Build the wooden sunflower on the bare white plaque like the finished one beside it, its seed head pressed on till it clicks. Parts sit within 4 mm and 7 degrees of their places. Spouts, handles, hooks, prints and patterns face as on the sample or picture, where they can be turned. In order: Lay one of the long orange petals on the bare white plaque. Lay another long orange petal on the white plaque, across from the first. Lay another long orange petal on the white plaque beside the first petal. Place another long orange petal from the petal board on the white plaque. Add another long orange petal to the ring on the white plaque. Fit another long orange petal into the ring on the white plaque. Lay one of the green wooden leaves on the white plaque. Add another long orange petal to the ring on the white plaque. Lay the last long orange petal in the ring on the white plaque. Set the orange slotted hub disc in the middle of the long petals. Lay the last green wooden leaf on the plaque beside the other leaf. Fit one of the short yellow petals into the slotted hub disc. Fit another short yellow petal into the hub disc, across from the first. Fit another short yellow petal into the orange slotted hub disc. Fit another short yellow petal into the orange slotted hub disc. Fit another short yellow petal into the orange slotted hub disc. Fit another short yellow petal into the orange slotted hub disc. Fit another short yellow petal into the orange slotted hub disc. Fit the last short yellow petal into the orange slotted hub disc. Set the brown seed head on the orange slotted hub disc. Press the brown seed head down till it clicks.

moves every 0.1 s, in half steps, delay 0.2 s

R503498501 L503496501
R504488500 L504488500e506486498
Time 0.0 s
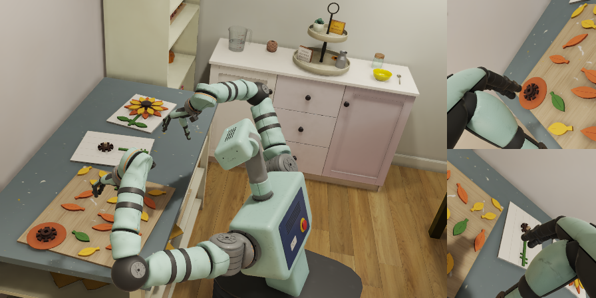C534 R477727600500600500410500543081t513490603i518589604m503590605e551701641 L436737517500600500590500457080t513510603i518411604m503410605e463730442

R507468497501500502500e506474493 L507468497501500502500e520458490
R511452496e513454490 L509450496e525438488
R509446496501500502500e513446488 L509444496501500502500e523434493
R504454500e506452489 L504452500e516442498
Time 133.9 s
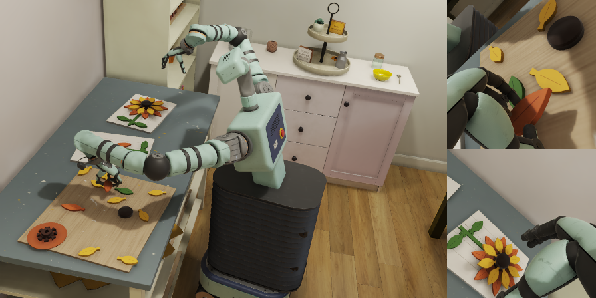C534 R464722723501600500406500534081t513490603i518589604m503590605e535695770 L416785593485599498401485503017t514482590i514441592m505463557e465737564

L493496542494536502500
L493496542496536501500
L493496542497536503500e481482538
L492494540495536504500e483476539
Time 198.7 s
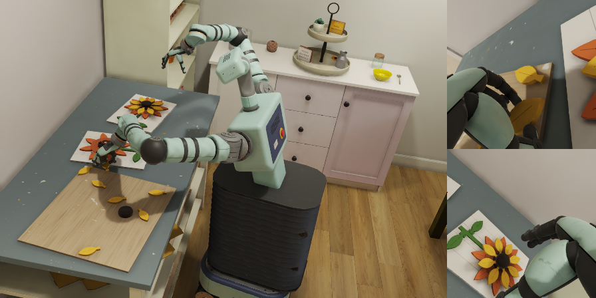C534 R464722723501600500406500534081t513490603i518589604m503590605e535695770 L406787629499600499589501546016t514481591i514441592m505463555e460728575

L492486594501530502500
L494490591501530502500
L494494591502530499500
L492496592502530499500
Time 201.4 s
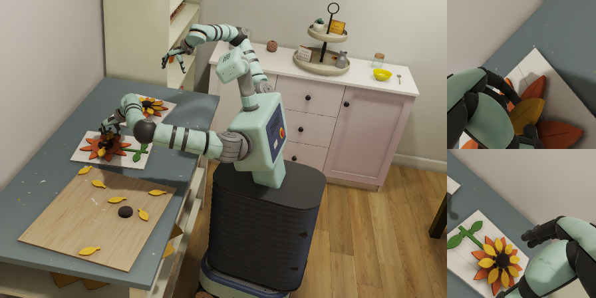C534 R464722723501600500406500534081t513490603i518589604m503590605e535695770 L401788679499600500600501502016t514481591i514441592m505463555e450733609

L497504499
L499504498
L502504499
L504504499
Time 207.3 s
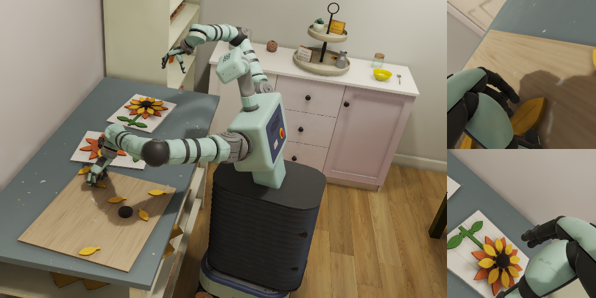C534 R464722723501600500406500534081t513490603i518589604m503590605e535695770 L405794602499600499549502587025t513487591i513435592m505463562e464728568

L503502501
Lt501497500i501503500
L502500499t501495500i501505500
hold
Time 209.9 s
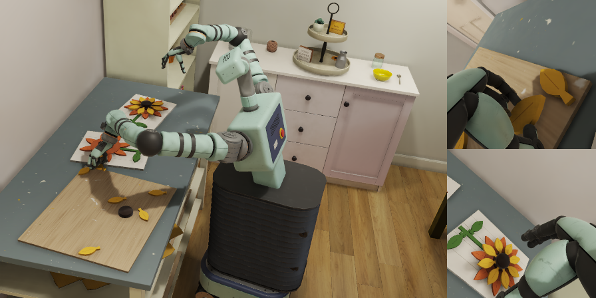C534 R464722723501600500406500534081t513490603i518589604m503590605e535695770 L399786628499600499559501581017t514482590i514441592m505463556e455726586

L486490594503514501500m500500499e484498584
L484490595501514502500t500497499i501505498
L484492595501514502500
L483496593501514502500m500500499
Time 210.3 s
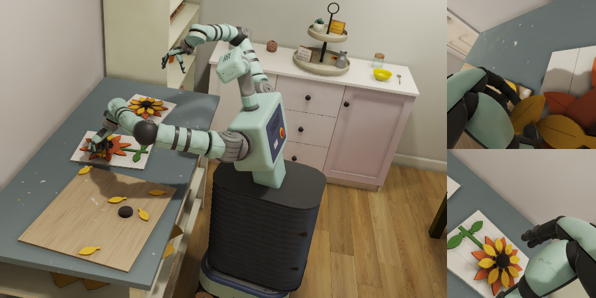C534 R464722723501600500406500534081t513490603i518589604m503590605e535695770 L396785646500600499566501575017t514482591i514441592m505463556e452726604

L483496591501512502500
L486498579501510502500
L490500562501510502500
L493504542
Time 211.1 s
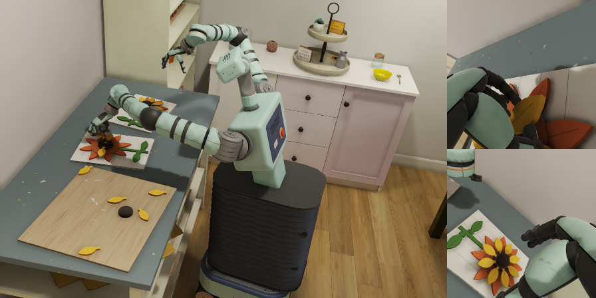C534 R464722723501600500406500534081t513490603i518589604m503590605e535695770 L390787676499600500576501565016t514481591i514441591m505463555e453733631

L503500497
Lm500500502
hold
hold
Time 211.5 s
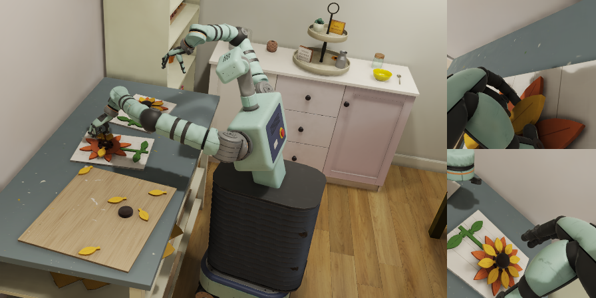C534 R464722723501600500406500534081t513490603i518589604m503590605e535695770 L390788676499600500576501565017t514481590i514441591m505463556e453733631

hold
L503498497
L502498495
hold
L503496497
hold
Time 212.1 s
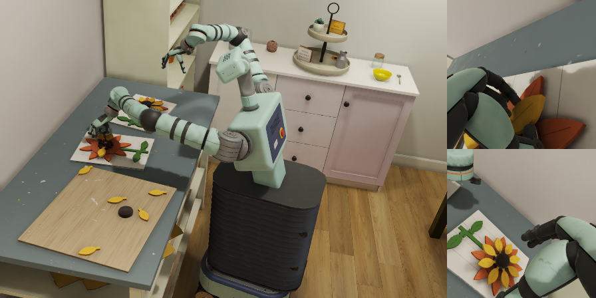C534 R464722723501600500406500534081t513490603i518589604m503590605e535695770 L390788676499600500576501565017t514481590i514441591m505463557e453733630

hold
L503500497499498498500
L503502497499496498500
L500504496501498497500
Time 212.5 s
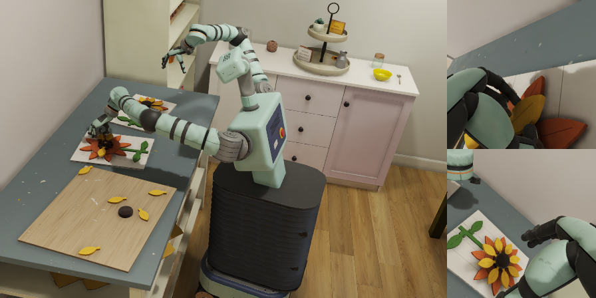C534 R464722723501600500406500534081t513490603i518589604m503590605e535695770 L390788675499600500576501565017t514481590i514441591m505463557e453734631

L498504494
L500502496503500497500
L504500499505500496500
L504500499505500496500
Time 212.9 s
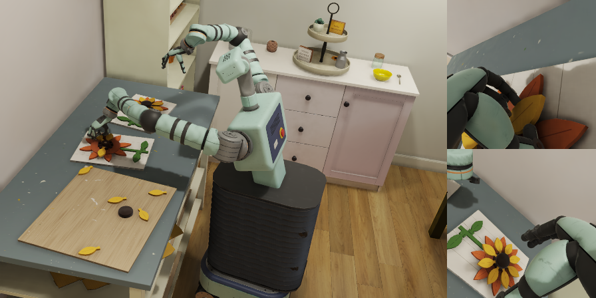C534 R464722723501600500406500534081t513490603i518589604m503590605e535695770 L390790675502600501575498566017t514481590i514441591m505463557e453735631

L503502497505500496500
hold
hold
hold
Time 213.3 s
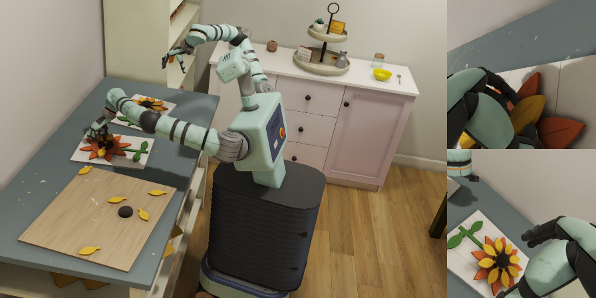C534 R464722723501600500406500534081t513490603i518589604m503590605e535695770 L390791675504600504575494566017t514481590i514441591m505463557e453735630

L504496499i500502500
Lt501500500i500501500
L504496499t500501500i500499500
Lt500502500i500498500
Lt499503500
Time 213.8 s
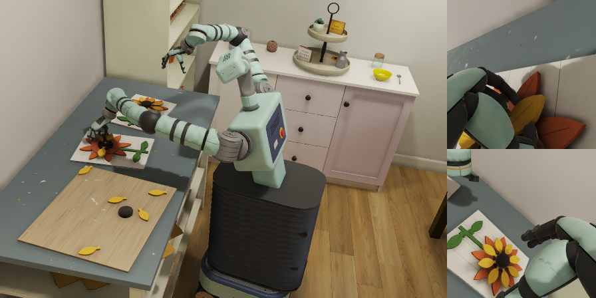C534 R464722723501600500406500534081t513490603i518589604m503590605e535695770 L390791675504600504575494566017t514482590i514440592m505463557e453735630

Li500498500
Li500498499m500500501
Lm500500503
Lm500500504
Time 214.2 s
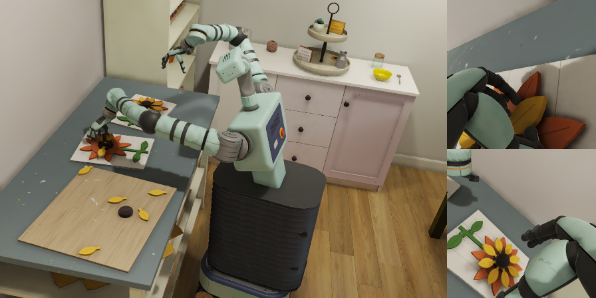C534 R464722723501600500406500534081t513490603i518589604m503590605e535695770 L390791675504600504575494566021t513485590i514438592m505463557e453735630

Lm500500504
L503494497t500502500i500498500
L503480497
L505468496
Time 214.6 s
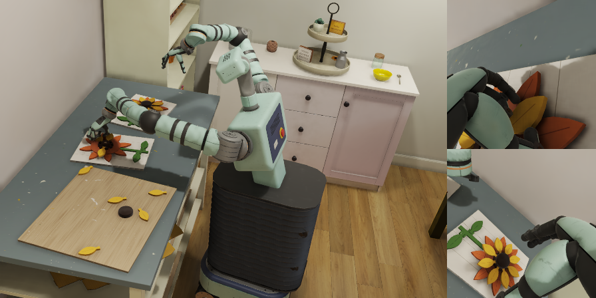C534 R464722723501600500406500534081t513490603i518589604m503590605e535695770 L390790675504600504575494566023t513485590i514436591m505463562e453735630

L507470484500496500500
L508476467498492501500
L512486444498488501500
L515494425499482503500
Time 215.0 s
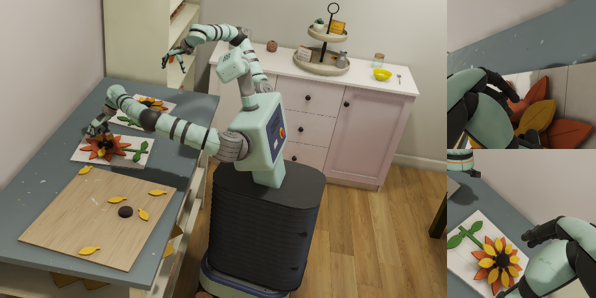C534 R464722723500600500406500534081t513490603i518589604m503590605e535695770 L390785673504600503573495568025t513487590i514435591m505463562e452731626

L517496407499478503500
L517496398496476501500e497494423
L518500396496474501500
L518504396496474501500
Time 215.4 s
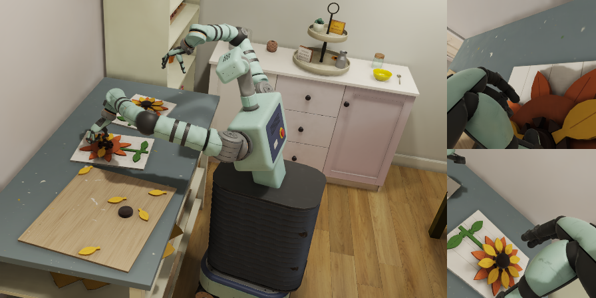C534 R464722723501600500406500534081t513490603i518589604m503590605e535695770 L394784653501600502562497579025t513487590i514435591m505463562e451727609

L520504395496474501500
L520504395496474501500
L518504394496474500500
L518504394497474499500
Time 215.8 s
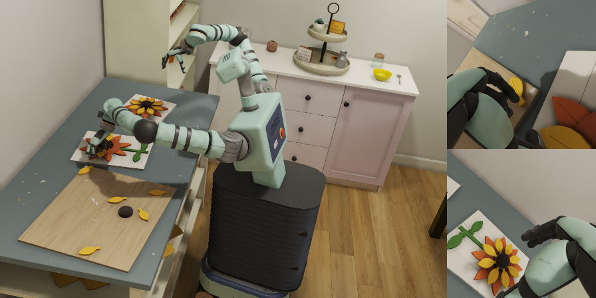C534 R464722723501600500406500534081t513490603i518589604m503590605e535695770 L397786630499600501545500589025t513487590i514435591m505463562e454725592

L518502396497476499500
L519502397499476498500
L519500397500474500500
L519500397498474501500
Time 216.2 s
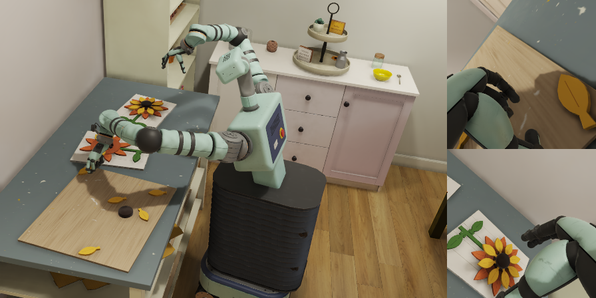C534 R464722723501600500406500534081t513490603i518589604m503590605e535695770 L400787609500600499530501595025t513487590i514435591m505463562e459725578

L519500397498474501500
L517500398500476500500
L517500398500476500500
L519500397500474500500
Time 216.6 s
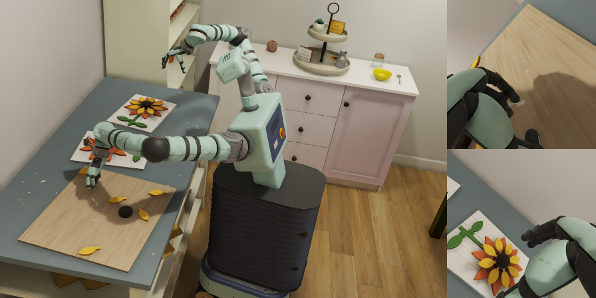C534 R464722723501600500406500534081t513490603i518589604m503590605e535695770 L404788586499600499510501599025t513487590i514435591m505463562e467725565

L519498397497474499500
L519498397497476499500
L520498399500476500500
L520498399500476500500
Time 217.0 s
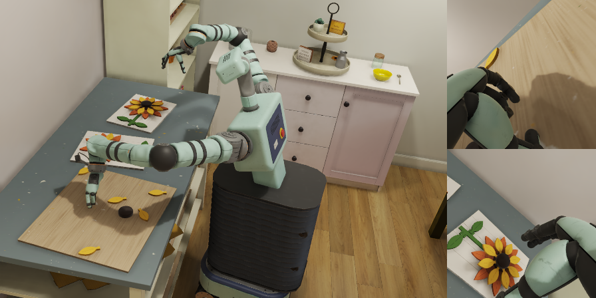C534 R464722723501600500406500534081t513490603i518589604m503590605e535695770 L408789563500600499491501600025t513487590i514435591m505463562e473726557

L517496398498476501500
L517496398498474501500
L518496400498474501500
L519496402498476501500
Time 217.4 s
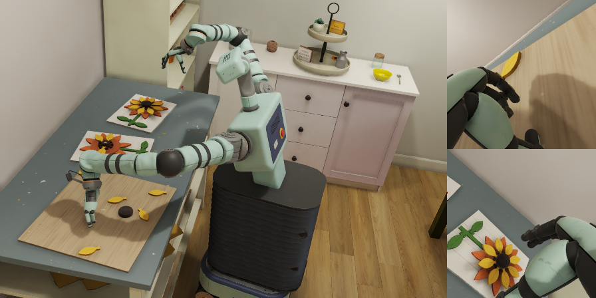C534 R464722723501600500406500534081t513490603i518589604m503590605e535695770 L411789540500600500472501596025t513487590i514435591m505463562e478727553

L517496413498480501500
L515498431498484501500
L512502454498490501500
L507504474498494501500
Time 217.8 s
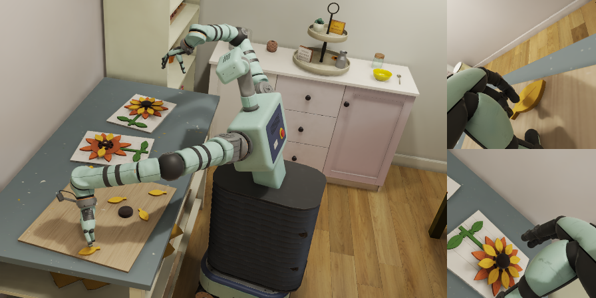C534 R464722723501600500406500534081t513490603i518589604m503590605e535695770 L415789519501600500456501590025t513487590i514435591m505463562e477730553

L504502488
hold
hold
hold
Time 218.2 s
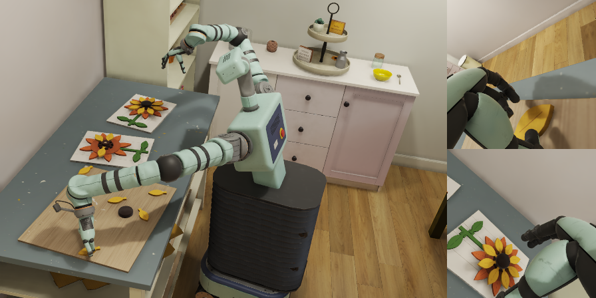C534 R464722723501600500406500534081t513490603i518589604m503590605e535695770 L416791513501600499452501588025t513487590i514435591m505463562e476731553

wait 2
L502494506
hold
L503496503500498500500
hold
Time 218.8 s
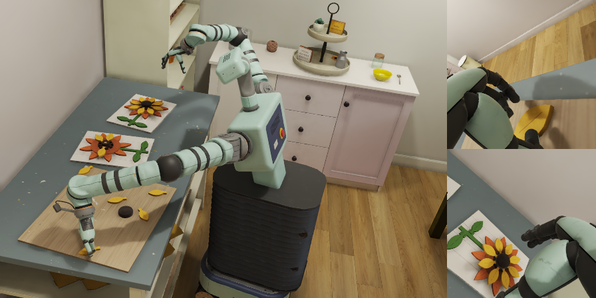C534 R464722723501600500406500534081t513490603i518589604m503590605e535695770 L415791514500600499452501588025t513487590i514435591m505463562e476731553

hold
L502498506500502500500
L502502510500504500500
L503506507
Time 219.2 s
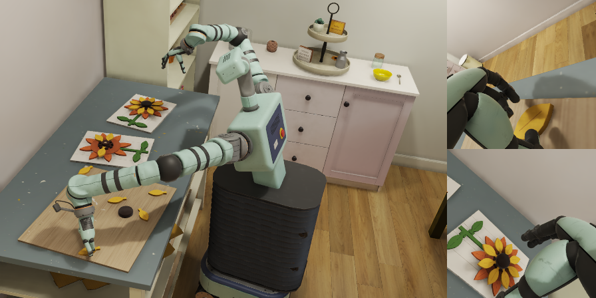C534 R464722723501600500406500534081t513490603i518589604m503590605e535695770 L416791514501600499452501588025t513487590i514435591m505463562e476731553

L503508503
L503510501
L503510501
L503506501
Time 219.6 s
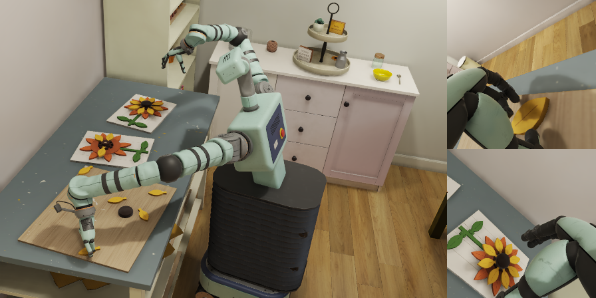C534 R464722723501600500406500534081t513490603i518589604m503590605e535695770 L415794515501600499453501588025t513487590i514435591m505463562e476732553

L503502503
L503500503i499500500
hold
hold
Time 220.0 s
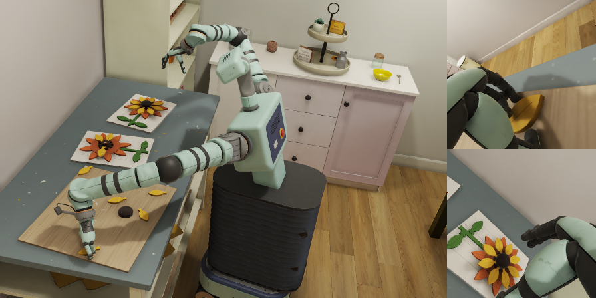C534 R464722723501600500406500534081t513490603i518589604m503590605e535695770 L416795515501600499453501588025t514487590i514435591m505463562e476732553

Lt500498500i500502500
Lt500496500i500504500
hold
Li501504501
Lt501498501i501504501
Li501504501
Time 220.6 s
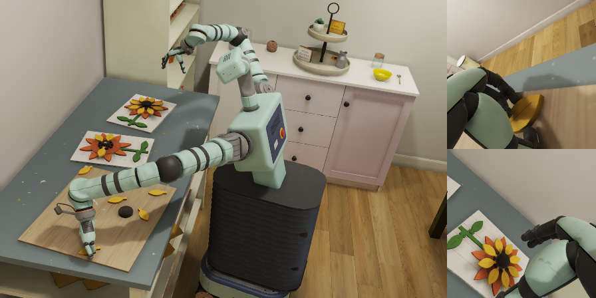C534 R464722723501600500406500534081t513490603i518589604m503590605e535695770 L416795515501600499453501588019t513483590i514439591m505463562e475732553

Lt500500501i499500500
Lt500500499i500501499
Lt500498499i500503499m500500497
hold
Lt500497500i500504500
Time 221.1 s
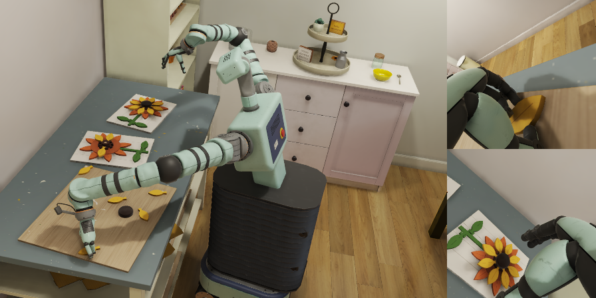C534 R464722723501600500406500534081t513490603i518589604m503590605e535695770 L415795515501600499453501588018t514483590i514441591m505463561e475732553

Lm500500497
Lt500497500
L503496501i500504499m500500497
L503480501
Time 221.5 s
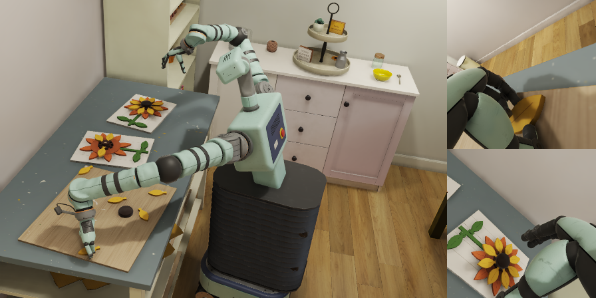C534 R464722723501600500406500534081t513490603i518589604m503590605e535695770 L416795515501600499453501588017t514482590i514441591m505463557e475732553

L501464504i501505499m500500498
L502464516498494501500t500498499i500503499
L504474531499488503500t500499499m501500500
L501482551498482505500m500500501
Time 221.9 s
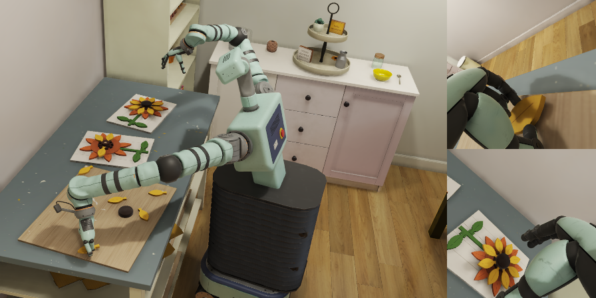C534 R464722723501600500406500534081t513490603i518589604m503590605e535695770 L415791516501600499453501588017t514482591i514441591m505463555e476730553

L500486569497476508500m500500502
L499488584496470510500
L499486593496464512500
L500486597500464511500
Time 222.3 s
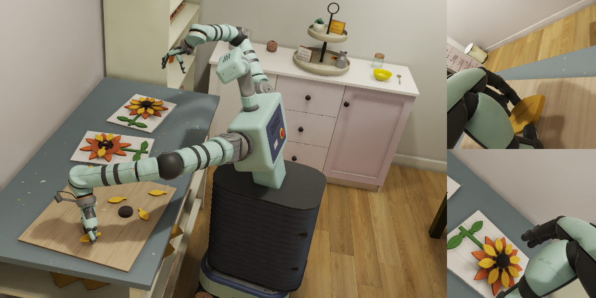C534 R464722723501600500406500534081t513490603i518589604m503590605e535695770 L415788528496600496439500580017t514482590i514441591m505463556e476728554

L500488597502464510500t500498499i501504499
L498490598503464512500m500500499
L498490598504464511500t500497499i501505499m500500498
L499490595508464510500
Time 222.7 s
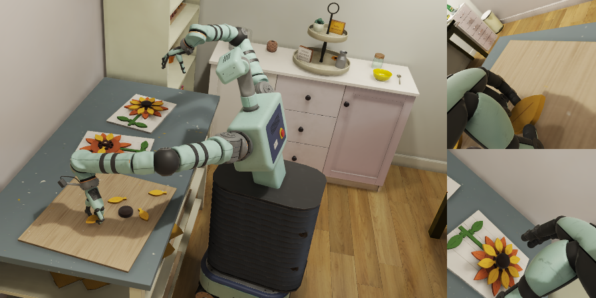C534 R464722723501600500406500534081t513490603i518589604m503590605e535695770 L414786549488599493420495560017t514481590i514441591m505463557e472727558

L498492598509464507500
L498492598509464507500m500500499
L498494596511466506500
L498496596512466504500
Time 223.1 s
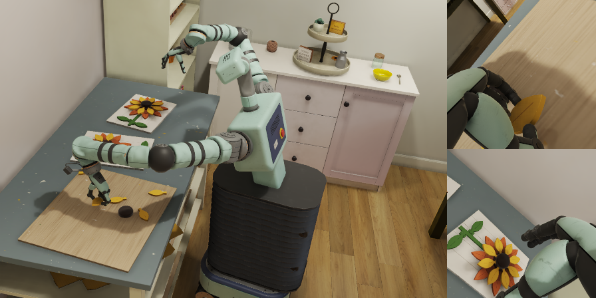C534 R464722723501600500406500534081t513490603i518589604m503590605e535695770 L413784573482598494407485533016t514481590i514441592m505463555e467728563

L498496596513464501500
L498496596513464499500
L498498598512464497500
L498500596514464497500
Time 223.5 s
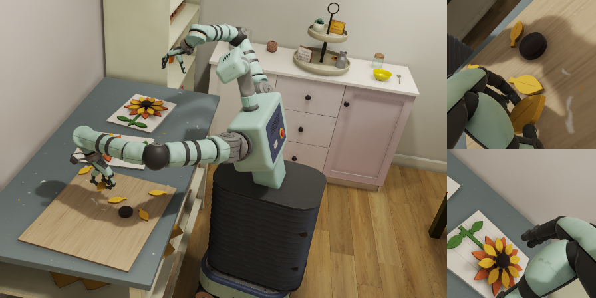C534 R464722723501600500406500534081t513490603i518589604m503590605e535695770 L412784591482598497402482509016t514481590i514441592m505463554e462731569

L498500596513466495500
L498500596510466494500
L498502596510464492500
L495504595507464491500
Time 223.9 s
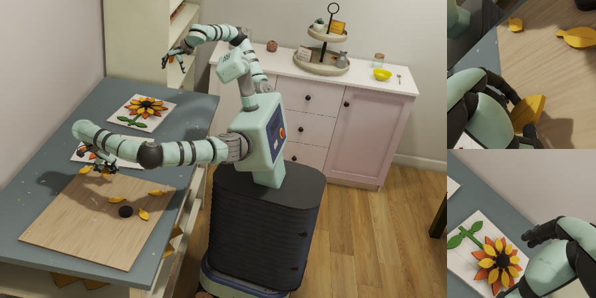C534 R464722723501600500406500534081t513490603i518589604m503590605e535695770 L411784612485599500403486482016t514481590i514441592m505463554e457737578

L495504595506464489500
L498504596504464490500
L497504594503464490500
L498506581501470491500
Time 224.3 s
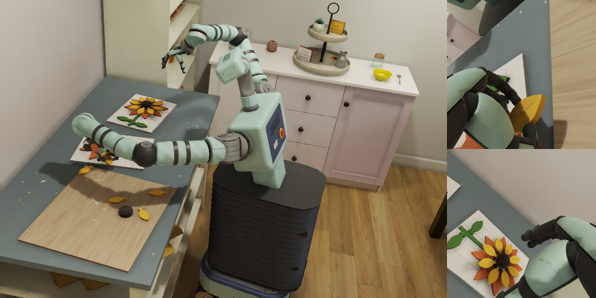C534 R464722723501600500406500534081t513490603i518589604m503590605e535695770 L409785636494600502412496453016t514481590i514441592m505463554e452744590

L498506565501476491500
L499506546500482496500
L502508527499488498500t500498499
L503504512t499500500i500503499m500500501
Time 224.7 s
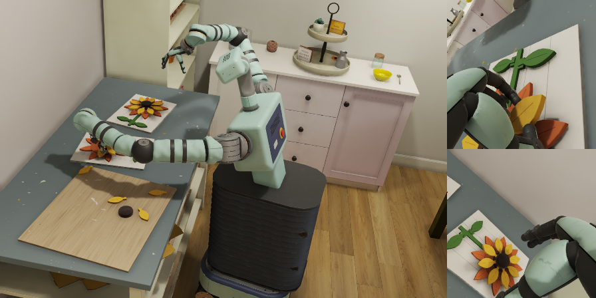C534 R464722723501600500406500534081t513490603i518589604m503590605e535695770 L408787651501600501423501437016t514481590i514441592m505463554e450748600

L503500503
Lm500500502
Lt500499499
hold
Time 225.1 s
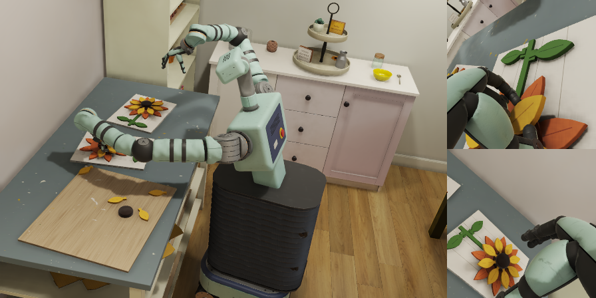C534 R464722723501600500406500534081t513490603i518589604m503590605e535695770 L408788652501600501424501435017t513482591i514441592m505463555e450749601

hold
L506496498
L505496496
hold
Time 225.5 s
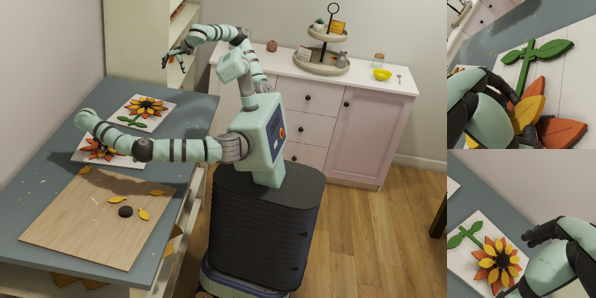C534 R464722723501600500406500534081t513490603i518589604m503590605e535695770 L408788652501600501424501435017t513482590i514441592m505463556e450749601

L504498499
hold
hold
L504496500500496500500
L503498501500492500500
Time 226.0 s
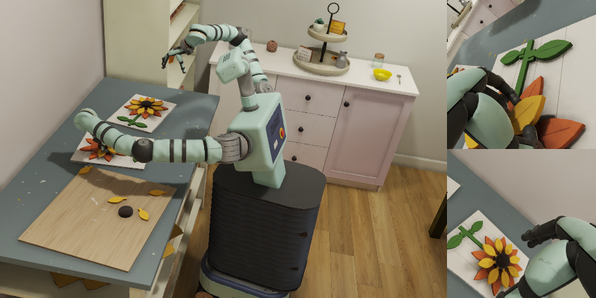C534 R464722723501600500406500534081t513490603i518589604m503590605e535695770 L408788652501600501424501435017t513482590i514441592m505463556e450749601

L504500500
L507500501
L508502503499500503500
L508504503498500505500
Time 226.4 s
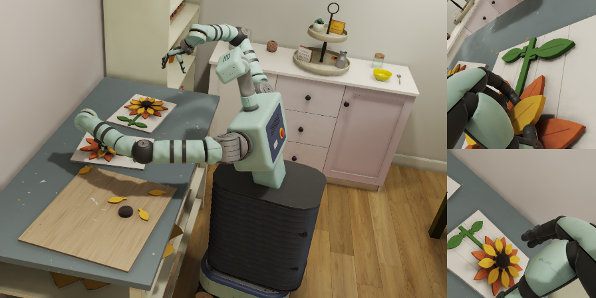C534 R464722723501600500406500534081t513490603i518589604m503590605e535695770 L408789652501600501426501432017t513482590i514441592m505463556e450750600

L505504502497500503500
L503502501495500504500
L504500499496500506500
L504500499498500505500
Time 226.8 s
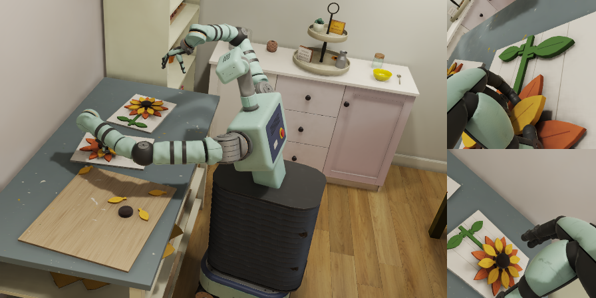C534 R464722723501600500406500534081t513490603i518589604m503590605e535695770 L409790653498600498426497432017t513482590i514441592m505463556e450750599

hold
hold
Lt500499500
L503496501i500501500
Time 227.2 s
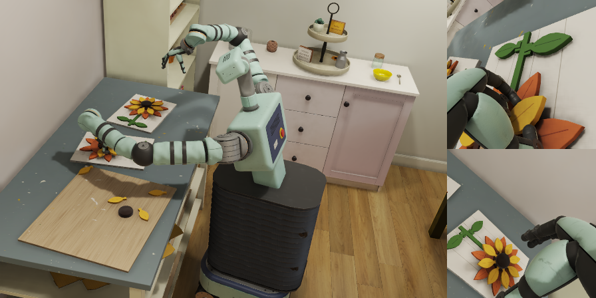C534 R464722723501600500406500534081t513490603i518589604m503590605e535695770 L409791652495600497427495432017t513482590i514441592m505463556e450751598

Lt500501500i500499500
Lt500502500i500499500
Lt500503500i500498500
L504496499t500503500i500498500
